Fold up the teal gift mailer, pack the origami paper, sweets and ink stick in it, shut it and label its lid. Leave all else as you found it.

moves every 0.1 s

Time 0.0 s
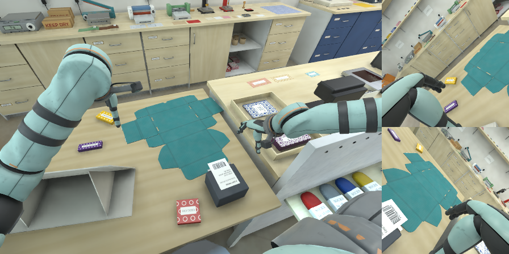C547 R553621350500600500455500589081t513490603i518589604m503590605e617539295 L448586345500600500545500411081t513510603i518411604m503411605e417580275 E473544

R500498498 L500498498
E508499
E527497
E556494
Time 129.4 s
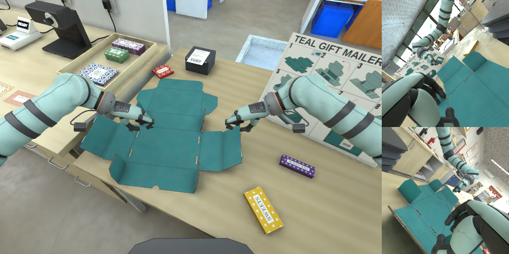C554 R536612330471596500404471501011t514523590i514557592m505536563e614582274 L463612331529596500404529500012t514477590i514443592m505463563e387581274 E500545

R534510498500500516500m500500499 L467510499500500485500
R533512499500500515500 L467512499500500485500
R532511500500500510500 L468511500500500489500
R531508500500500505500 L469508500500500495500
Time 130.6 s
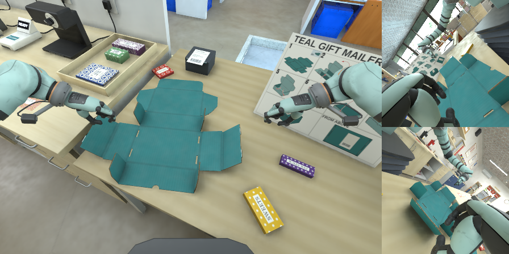C553 R559603330474597500403474501012t514522590i514557592m505536563e623572267 L439603331526597500403526500012t514478591i514443592m505463563e377572267 E500545

hold
R498498499500500500500t500499500i500501500 L501499499
R487498498t499493500i499506500 L507499497500502501500t499506501i499494500
R475499496500501499500t498490501i499510500 L512499496500503502500t499509500i499489500
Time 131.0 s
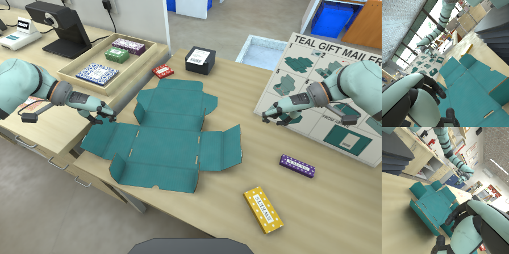C553 R557603330474597500403474501014t514521590i514558592m505536563e622572268 L440603331525597500403525502013t514479591i514442592m505463563e378572268 E500545

R463499494500502498500t498491501i499509500 L514499496500503502500t499510500
R454499492500502498500 L515500495500503502500i499494499
R451499491500502499500t499497500 L517502494500503502500
R449499492500503499500 L520504493500504503500
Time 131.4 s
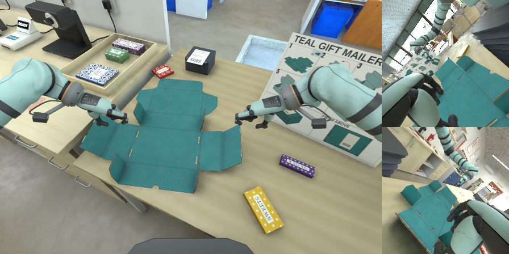C554 R538604327477597500403477504027t512512591i513567592m505536563e618575274 L447604329521598498403522506028t513488591i513433591m505463563e380572271 E500545

R448499492500503498500 L522504493501504503500
R449499491500503498500t501500500 L520506494500504503500
R449498491501503499500 L512512496
R449499492501503499500 L504519498
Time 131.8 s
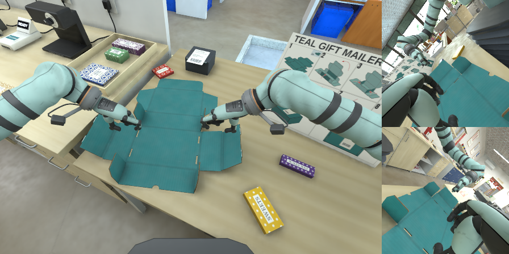C554 R515604324481598501402481509028t512511591i513567592m505536563e607576285 L455608327517598497402517512028t513488591i513432591m505463563e383575274 E500545

R451504492500503498500 L501522498
R457512493 L500521498501500500500
R474526495501501500500 L500517499
R492537497 L501513499
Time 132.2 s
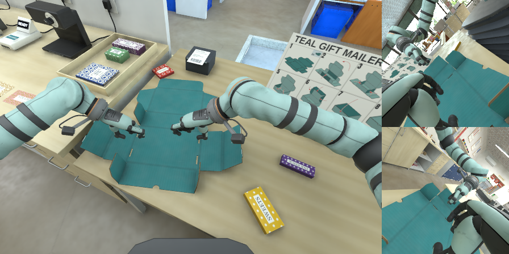C554 R498611322483599502402483511028t513511591i513567592m505536563e595581291 L455618327518598498402518512028t513488591i513432591m505463563e385580273 E500545

R501535498 L502511499
R502526499 L501509499
R501513499 L500505499
R500504499 L500501499
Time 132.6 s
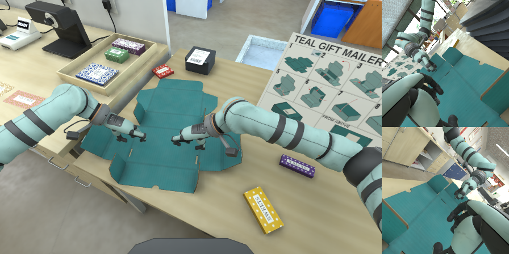C554 R497623322482598502402482511028t513511591i513567592m505536563e593588288 L455623327517598498402518512028t513488591i513432591m505463563e386583272 E500545

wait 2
R501498499
hold
R501498499
R501498499 L501498498
R501498499
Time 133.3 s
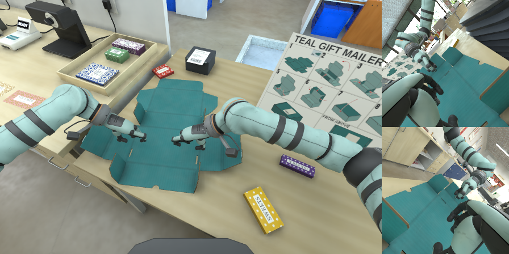C554 R498623322483598502402482511028t513511591i513567592m505536563e593588288 L455623327517598498402517512028t513488591i513432591m505463563e386583272 E500545

hold
hold
R501506499 L500506496
R501515499 L500514492
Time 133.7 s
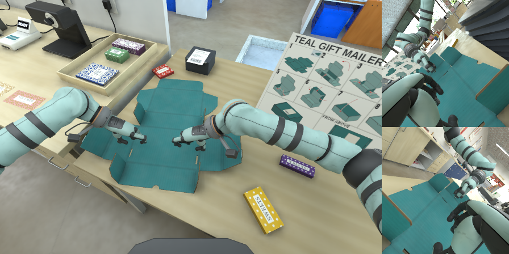C554 R498625322483598502402482511028t513511591i513567592m505536563e593589287 L455625326517598498402517512028t513488591i513432591m505463563e386583272 E500545

R500519498 L500518492
R500519498 L500519493
R501516499 L500516496
R501511499 L500512498
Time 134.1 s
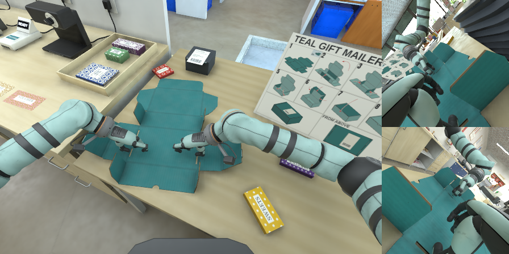C554 R498633322483598502402482511028t513511591i513567592m505536563e592593285 L455633324517598498402518512028t513488591i513432591m505463563e386588269 E500545

R500505499 L501505499
R501501499 L501500499
R504499499 L504499498
R508498499500499500500 L508498497500499500500
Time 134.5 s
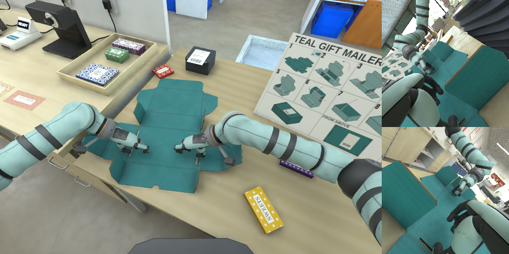C554 R499634322483598502402482511028t513511591i513567592m505536563e593594284 L456634323517598498402517511028t513488591i513432591m505463563e387589269 E500545

R514498499500498500500 L514498496500498500500
R520499499500498500500 L520498495500498500500
R525499498500497500500 L525498494500497500500
R528498498500496500500 L528498493500496500500
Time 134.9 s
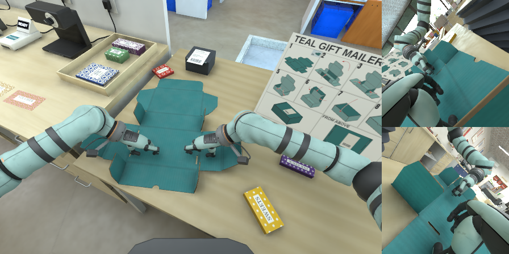C554 R508634321482598502402482507028t513511591i513567592m505536563e598592282 L465634321517599498402517507028t513488591i513432591m505463563e389591270 E500545

R529498498500496500500 L529498493500496500500
R529499499500497500500 L528498494501497500500
R526499499499497500500 L526499494500497500500
R522499499499497499500t499500500 L522499494500497500500
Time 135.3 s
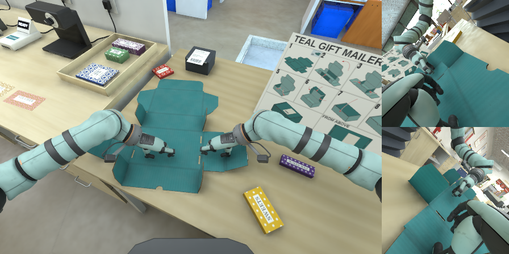C553 R520634321482598500402482502028t513512591i513567592m505536563e606589277 L477634319517599499401517502028t513488591i513432591m505463563e393593273 E500545

R515499499t499499500 L516498495
R509497499500499500500 L509496497
R505489499 L504489498
R501480499 L501480499500499499500
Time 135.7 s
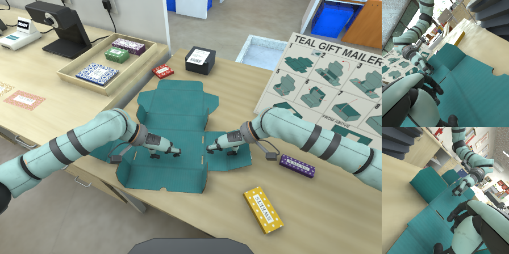C554 R524631321483598500402483501028t512511591i513567592m505536563e609587276 L481631318517599500401517501028t513488591i513432591m505463563e395594274 E500545

R499470499t501500500 L500470499
R500464499 L500464499500500500500
R500463499 L500463499
R500465499 L500464499
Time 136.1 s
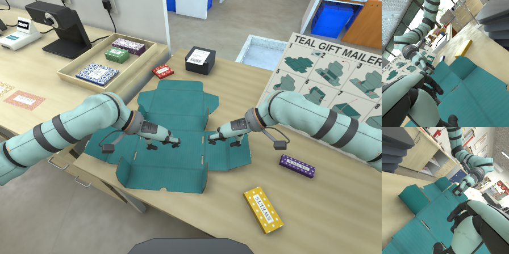C553 R524616321483599500401483501028t513511591i513567592m505536563e611579278 L481616318517599500401517500028t513488591i513432591m505463563e392586278 E500545

R500471499 L500471499
R500478499 L500479499
R499487499 L500488499
hold
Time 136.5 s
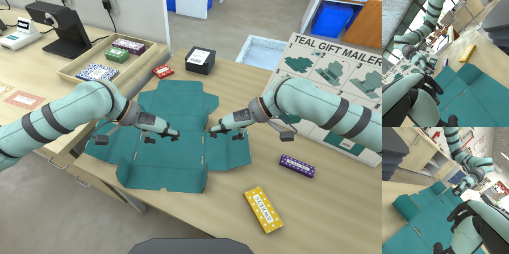C554 R524609321483598500402483501028t513511591i513567592m505536563e612574280 L481609318517598500402517500028t513488591i513432591m505463563e391581280 E500545

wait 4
R499499499
hold
hold
R500499499
L500498499
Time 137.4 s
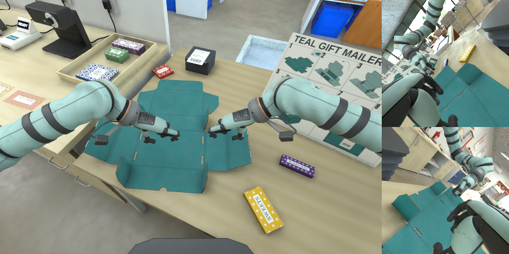C554 R523609321483598500402483501028t513511591i513567592m505536563e612574280 L481609318517598500402517501028t513488591i513432591m505463563e391581280 E500545

hold
Lt500502503i500497505m500500504
Lt501507509i501491511m499499517
Lt502515513i502483513m498481536
Lt499518510i503485509m498454538
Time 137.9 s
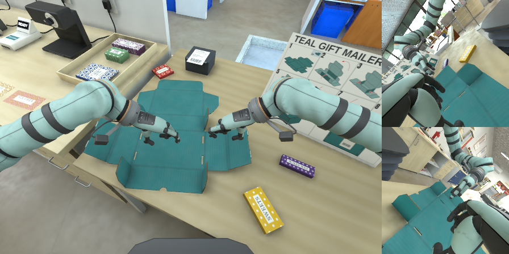C554 R523609321483598500402483501028t513511591i513567592m505536563e612574280 L481609318517598500402517501048t515498602i514418604m504457589e391580280 E500545

Lt499515504i504489502m499454526
Lm500466509
Lt499504499m500482500
hold
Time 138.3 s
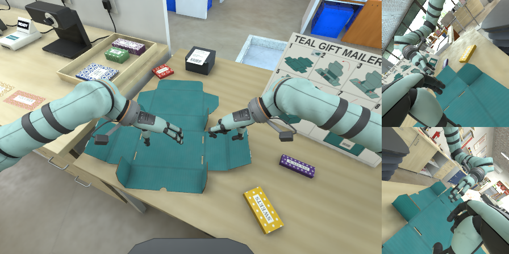C554 R523609321483598500402483501028t513511591i513567592m505536563e612574280 L481609318517598500402517501081t513510603i517412604m503414606e391580280 E500545

Li501499500
Rt501499502i500502503m500500502
Rt501495508i500508509m499502514
Rt501487512i502516512m498518533
Rt499482510i503517509m498538539
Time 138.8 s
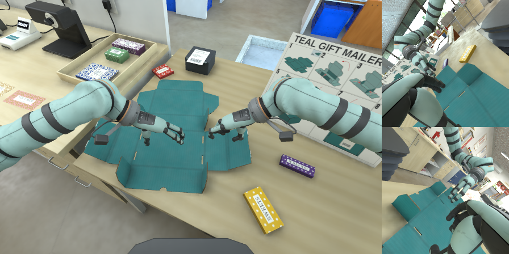C554 R523609321483598500402483501038t514506598i513576600m504538577e612574280 L481609318517598500402517501081t512511603i518411604m503411605e391580280 E500545

Rt501484505i505513504m499546529
Rm500539512
Rt499496500i502502500m500520501
Rt499498500m500510499
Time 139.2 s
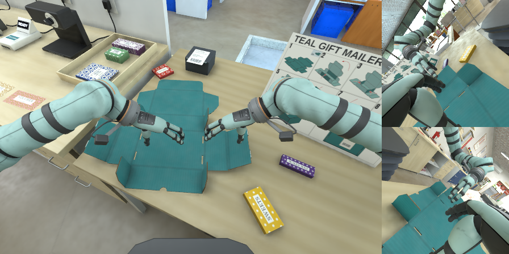C554 R523609321483598500402483501081t514491603i518589604m503585606e612574280 L481609318517598500402517501081t512511603i518411604m503411605e391580280 E500545

hold
R497499499t499509501i500493501m500496500 L497499500t500496501i500508501m500504500
R490499499500501500500t500511501i500487501m500488500 L490499502500501500500t500491501i500514501m500510500
R484498499t500512501i500485501m500487500 L484498504t500488501i500515501m500512500
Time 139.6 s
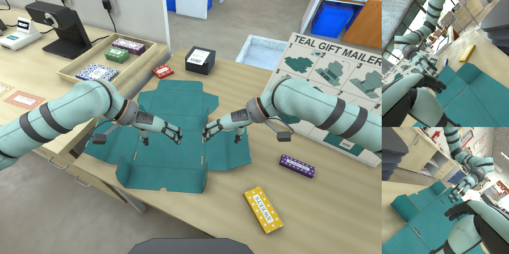C554 R521609321483598500402483501074t513496605i518582605m503584605e611575281 L479609319517598499402517501078t512507604i518418605m503414605e390580279 E500545

R481498499500501500500t500512500i500487500m500488500 L482498504500501500500t500486500i500513500m500512500
R481499499500502500500i500498500m500492500 L481499504500502500500t500488500i500506500m500512500
R481498499501502500500i500497500m500498500 L481499504t500494500i500505500m500510500
R481498499t500502500i500497500m500498500 L482499504500502500500t500494500i500503500m500505500
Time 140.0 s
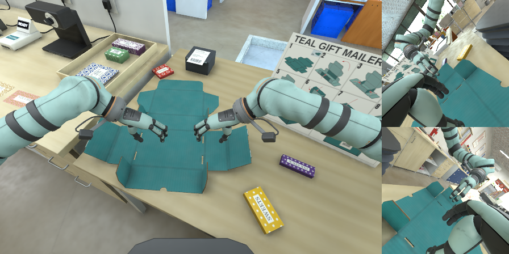C554 R513609321483599500402483504053t513507605i518573605m503572605e606576286 L471609321518598499402518503051t513493604i518430605m503429605e387578276 E500545

R481498499500502500500t500504500i500495500m500496500 L482499504t500497500i500502500m501500500
R482499499i500498500m500498500 L482499505500501500500t501488499i500507499m500502499
R483502499500501501500t500511499i500495500m500496500 L483501504500502501500t500498500i500501500m500502500
R485505499501502501500t500501500i500499500 L485505503m500502500
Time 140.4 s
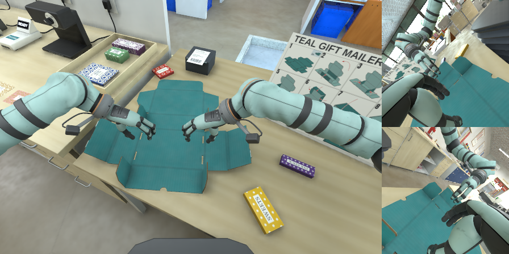C554 R505610321483599500402483506045t513512604i518569605m503570605e600577290 L463609323517598498402518506039t513485604i518435605m504432605e384577274 E500545

R491511499m500498500 L491511502
R497515498500500500500 L496515500
R500517498 L499517499
R501517499 L501518499
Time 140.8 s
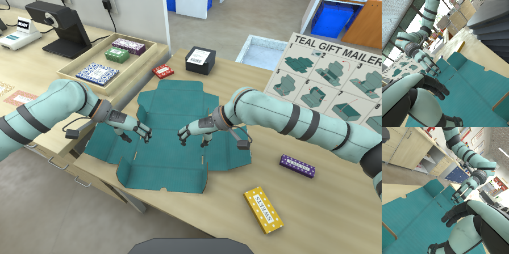C554 R502617321483599501402483507044t513511605i518568605m503568605e598581289 L460616324517598498402517506043t513488604i518433605m504432605e385580272 E500545

R500517499 L501517499501500500500
R500514499 L500514499
R501507499 L500507499500500500500
hold
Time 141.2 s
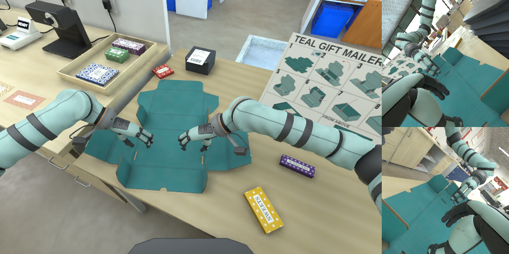C554 R502623321483598501402483507044t513511605i518568605m503568605e597585287 L460623324517598499402518507043t513489604i518433605m504432605e386584271 E500545

hold
hold
hold
R500507498 L500506496
R500515497 L500515493
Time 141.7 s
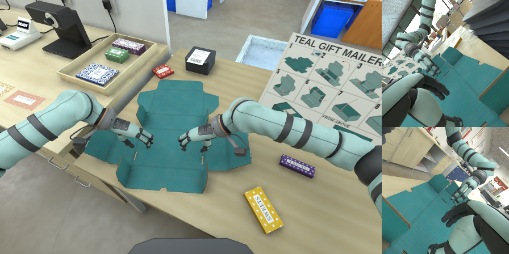C554 R502624321483599501402483507044t513511605i518568605m503568605e597586287 L460624324517598498402517507043t513489604i518433605m504432605e386584271 E500545

R500519497 L500519493
R500519498e495515493 L500519495
R500516499 L501516497
R501512499 L501512498
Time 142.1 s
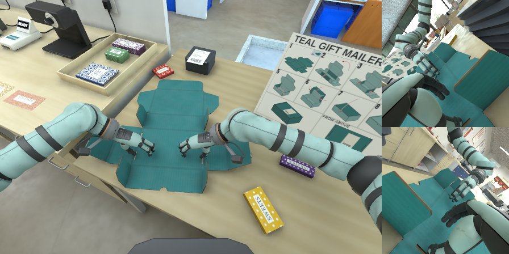C554 R502633320483598501402483507044t513511605i518568605m503568605e596591284 L460633322517598498402518507043t513489604i518433605m504432605e387589268 E500545

R501505499
R501504499 L500501499
R504504500 L504501500
R508503500 L509501499
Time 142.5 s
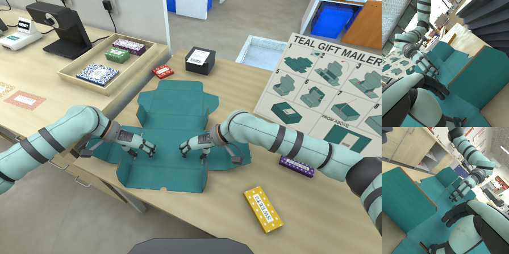C553 R503634321483599501402483507042t512513604i518568605m503568605e596592285 L460634322517599499402517507044t512489604i518433605m504432605e387590269 E500545

R516502500500499501500 L516501497500499500500t501500500
R523502499500498501500t500494501 L524502496500498499500
R529501499500497500500t500493501 L529502496500497499500t502496500
R531501499500497500500t500491501 L531502495t502494501
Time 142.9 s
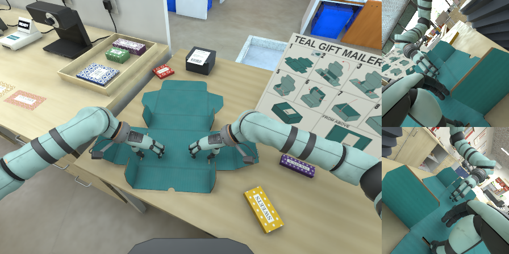C553 R512634321483599501402483504039t513517604i518568605m503568605e602590281 L469634321517599499401517504048t512493604i518433605m504432605e391592271 E500545

R529501499t500490500 L529502495500498499500t502494501
R526502499500498500500t500489500 L526502495500498499500t502494501
R519502500t500488500 L520502496t502493501
R513500500500499500500t500488500 L513500498500499498500
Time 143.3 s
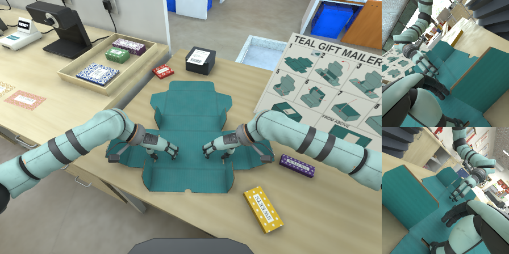C553 R522634321483599500401483501041t513515604i518568605m503568605e608588277 L479634320516599500401516502046t512491605i518433605m504432605e395594275 E500545

R508492500t499488500 L507492498t502493500
R503481499t499489500 L503482498t502495500
R500469499t500498500 L501470499t500501499
R500463498t500505500 L500463498t499504499
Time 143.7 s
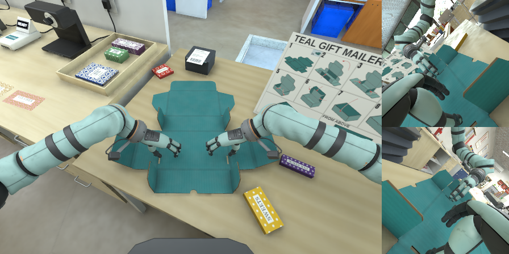C554 R523627320483599500401483501052t512503604i518568605m503568605e610583277 L481626319517598500402517501040t514485605i518433605m504432605e394591275 E500545

R500462498t500507500 L500462498t499504500
R499464499t500506500 L500464499499500500500
R500471500 L500471500
R500479499 L500479500
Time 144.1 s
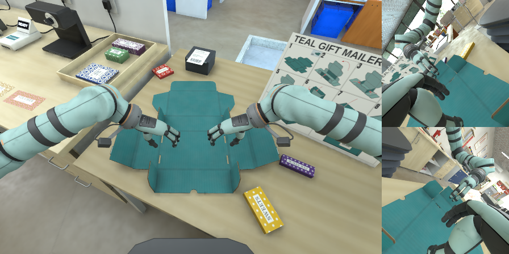C553 R523612320483599501401483501045t513510604i518568605m503568605e613575280 L481612319517599500401517501044t513489605i518433605m504432605e392582280 E500545

R500488499 L500488499
hold
L500498499
hold
R500498498t500503500i500497500m500497500 L499499501t500497500i500503500m500503500
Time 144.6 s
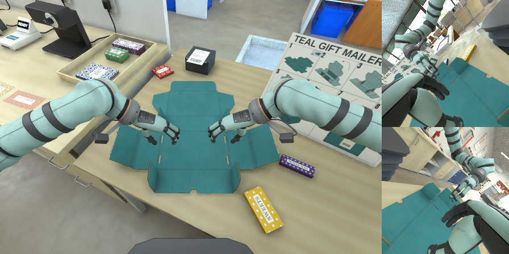C554 R523609320483599500401483501045t513510604i518568605m503568605e613573280 L481609319517598499402517501044t513489605i518433605m504432605e392580281 E500545

R504496490504500498500t500508500i500492500m500492500 L497497512499500502500t500491500i500508500m500508500
R508495481509500495500t500503500i500497500m500497500 L494495524497500504500t500497499i500502500m500501500
R512494475511501494500t500506500i500496500m500499500 L491494535495500505500t500486497i500508499m500504499
R513493473512501493500t500501500i500498500m500498500 L489493544494500506500t500497500i500503500m500503500
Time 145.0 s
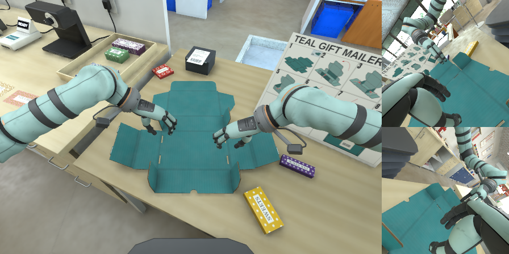C554 R527607313489599512401489500035t513515604i518563605m503563605e618569275 L478607329513599494401513500033t513482604i518438605m504436605e396577286 E500545

R513492472513501493500t500503500i500495500m500495500 L488492549494500507500t499497500i500504500
R512496473512501493500t500503500i500495500 L488495549494500508500t500500501i500503500m500504500
R508507480508500495500t500504500m500495500 L490503542495500507500t499500500i500501500m499500500
R505519488505500497500t500504500 L492513533496500505500t501487497i500508498m500504499
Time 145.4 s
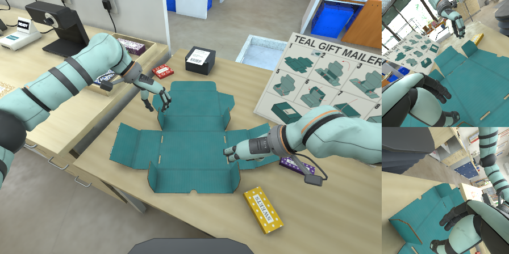C553 R532607304499596529400498500027t513519604i518558605m503559605e624566268 L473607350503599484400503500025t513479604i518442605m504441605e410569298 E500545

R502521494i500497500m500499500 L495520517t500499500i500501500m500501500
R500517497t501510498i500492498m500497499 L498521504501500502500t501494499i500504500m500502500
R499510498t500501500i500499500m500499500 L498513499t501488496i499508498m500505499
Ri500502500 L499503498t500501500i500499500m500500501
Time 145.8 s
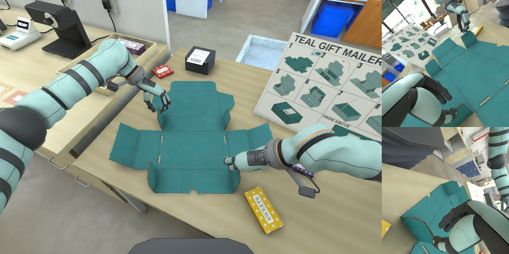C554 R533615302500595531400499501016t514525603i518552604m503556605e624570265 L471615354500598482400500500014t513471603i518447604m503443605e416571300 E500545

Rm500501501 Lt499507502i500496501m500500501
Rm500501500 Lt499511503
hold
hold
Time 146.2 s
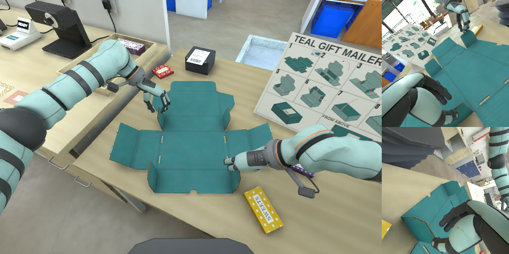C554 R533615302500595531400500500022t513522604i518557605m503557605e624571265 L471615354500598483400500500021t513477604i518444605m503443606e415571300 E500545

L499499499
hold
hold
R500508499t500501500i500499500m500499500 L500508499t500499500i500501500m500501500
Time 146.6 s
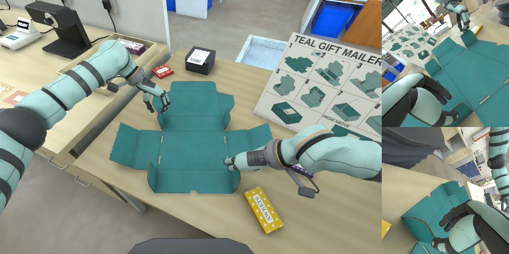C554 R533616302500595531400500500022t513522604i518557605m503557605e624571265 L471616355500598483400500500022t513478604i518444605m503443606e416571300 E500545

R500518498t500505500i500498500 L500517499m500502500
R499517498t500501500i500499500 L499517499
R499512499t500505499i500497500m500498500 L500513498
R500506499t500499500i500500501m500499500 L500506498
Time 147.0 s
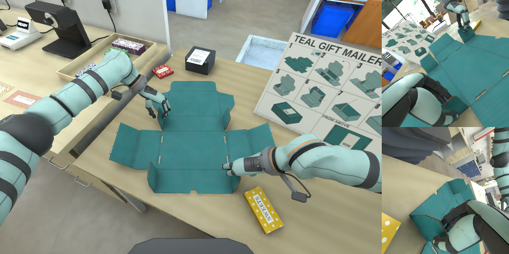C554 R533623302500595531400500500017t513525604i518554605m503555605e623575263 L471623354500598482400500500020t513477604i518444605m504445606e417575299 E500545

Ri500501500
Ri500501500
Rt500501500i500495499m500498500 Lt500497500i500503500m500503500
R499499499t500504500i500495500m500495500 Lt500495500i500505500m500506500
Ri500495500 Li500505500
